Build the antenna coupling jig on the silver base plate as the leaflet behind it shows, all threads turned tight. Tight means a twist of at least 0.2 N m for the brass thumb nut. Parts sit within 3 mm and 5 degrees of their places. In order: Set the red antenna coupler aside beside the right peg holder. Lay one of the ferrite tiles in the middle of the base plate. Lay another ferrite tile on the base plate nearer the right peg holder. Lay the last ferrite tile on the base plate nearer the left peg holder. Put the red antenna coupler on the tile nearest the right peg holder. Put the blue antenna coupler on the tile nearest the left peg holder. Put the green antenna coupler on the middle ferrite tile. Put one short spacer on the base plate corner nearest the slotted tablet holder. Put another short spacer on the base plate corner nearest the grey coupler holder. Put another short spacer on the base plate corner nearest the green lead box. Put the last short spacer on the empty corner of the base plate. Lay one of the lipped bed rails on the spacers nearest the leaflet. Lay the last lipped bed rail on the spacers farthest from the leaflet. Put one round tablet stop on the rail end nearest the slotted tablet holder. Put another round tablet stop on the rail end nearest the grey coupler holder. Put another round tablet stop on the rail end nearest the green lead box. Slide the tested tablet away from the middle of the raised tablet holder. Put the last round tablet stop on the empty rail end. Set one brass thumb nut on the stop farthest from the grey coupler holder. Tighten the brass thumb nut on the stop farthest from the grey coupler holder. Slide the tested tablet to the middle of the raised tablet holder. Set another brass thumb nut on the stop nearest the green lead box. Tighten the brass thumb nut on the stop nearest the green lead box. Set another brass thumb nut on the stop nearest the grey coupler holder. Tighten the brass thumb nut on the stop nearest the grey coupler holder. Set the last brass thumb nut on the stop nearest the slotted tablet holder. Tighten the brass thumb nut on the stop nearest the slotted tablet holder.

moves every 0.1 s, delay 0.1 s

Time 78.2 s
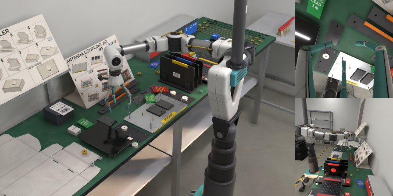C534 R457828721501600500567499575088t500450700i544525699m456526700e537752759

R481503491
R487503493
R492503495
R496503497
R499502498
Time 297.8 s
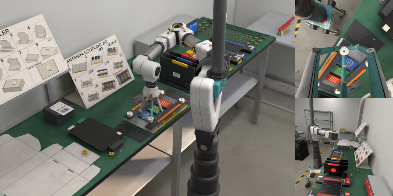C534 R504829694500600500417500556026t500483699i517510700m482511699e542746773

hold
R501502498
R500502499
R500503499
R500504499i491495497
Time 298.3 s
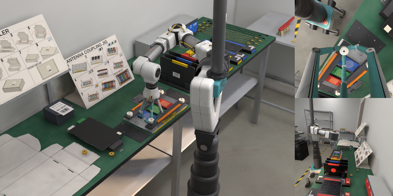C534 R504830694500600500417500556026t500482699i518510700m482511699e541747773

R500505498
R501505498
R501506498
R501506499
R501506499
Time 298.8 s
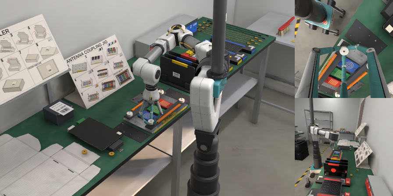C534 R504833693500600500417500556026t500483699i517510699m482511699e541748773

R501506499
R500498498
hold
R500493498
hold
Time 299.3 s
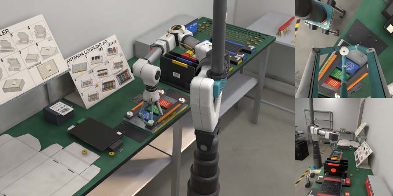C534 R504833693500600500417500556026t500483699i517510699m482511699e541749772

hold
hold
R501500499
R501502499
R501504498
R501505498
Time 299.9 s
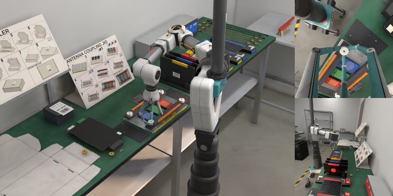C534 R504833694500600500417500556026t500483699i517510699m482511699e541748773

R501505498
R501505499
R501504499
hold
hold
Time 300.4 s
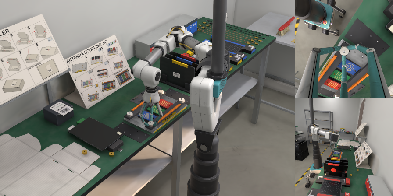C534 R504835694500600500417500556026t500483699i517510699m482511699e541750772

hold
Rt500505499i493495498m507496498
Rt500502499i497498499m503498499
Rt500499500i501500500m499500500
Rt500499500i501501500m499501500
Rt500498500i502501500m499501500
Rt500498500i502501500m498501500
Rt500494500i505502500m496502500
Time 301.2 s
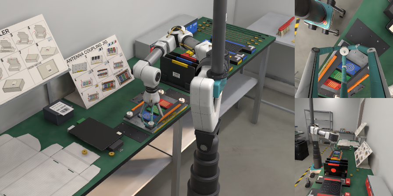C534 R504836694500600500417500556030t500481699i519512699m480513699e541750772

R500499498t500493500i506503500m495502500
Rt500495500i506503500
hold
Rt500502500i500499500m502499500
R499492497t500503500i497498500m504498500
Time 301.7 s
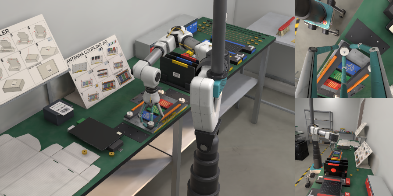C534 R504836693500600500417500556043t500474699i526515699m475515699e541750772

R496484493500501500500i496498500
R487479484501503501500i496498500m503498500
R478479473502507501500t500504499i496498499m504497499
R467483460503511502500t500499500i499500500m500499500
R458487449503514502500t500499500i500500501e437496455
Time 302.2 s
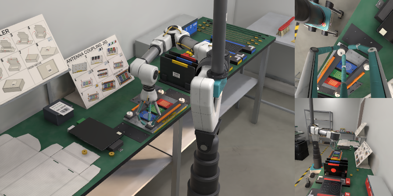C534 R500830688499600501419499559031t500479699i520512699m481511699e535748770

R451492441504516503500m499501501e432496445
R447494437504518504500
R447497436504518504500
R448498436504518504500
R451500440504517504500
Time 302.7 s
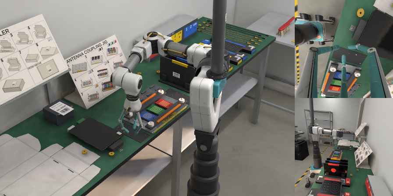C534 R476827663497600508438492578034t500477699i521512700m480512700e503747742

R455501445504516505500
R462502454503513505500
R470502462502510504500
R478502472501508503500
R484503480
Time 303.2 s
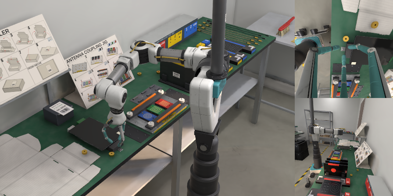C534 R461828645494599514453485587034t500477699i521512700m480512700e492747720

R489503486500504502500
R493503491
R496503494
R499503496
R500502498
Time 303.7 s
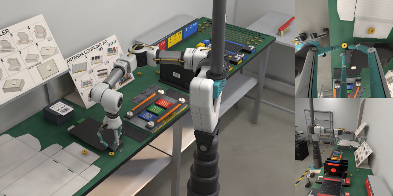C534 R457829642493599514457485589034t500477699i521512700m480512700e490748716

hold
hold
R500507500
R499515501498500499500
R498523503497500498500
R497527504496500498500
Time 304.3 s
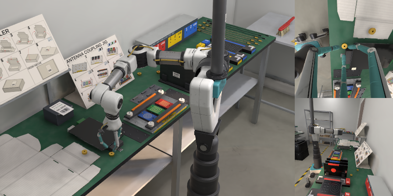C534 R457833642494599513457486589034t500477699i521512700m480512700e491751716

R498527504
R499524502
R499519501
R500513500
R500508499
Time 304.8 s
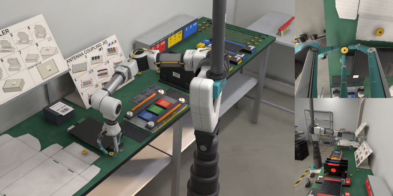C534 R456843643495599510456489589034t500477699i521512700m480512700e492756718

hold
hold
Rt500502501i497498500m503498500
Rt500504501i495497500m505497500
R500500500i495497500
